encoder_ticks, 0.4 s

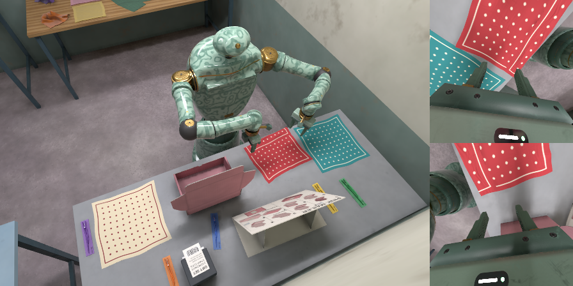R joints 106 18 -94 106 -120 103 -36, 442 -21 943, 3 2 -100, 100 2 3, 60. L joints 82 57 -65 116 130 -123 32, 452 260 943, -2 -7 -100, -92 -39 4, 60. Torso joints 265. Base. Camera 1018 -470 2039, -50 22 -84, 39 92 1
3249,2255,978,3249,683,3214,1640,60,2980,2699,1304,3363,3531,643,2413,60,265,0,0,2048

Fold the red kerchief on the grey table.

3255,2244,971,3208,699,3224,1606,60,2978,2667,1306,3368,3532,593,2278,60,265,0,0,2048
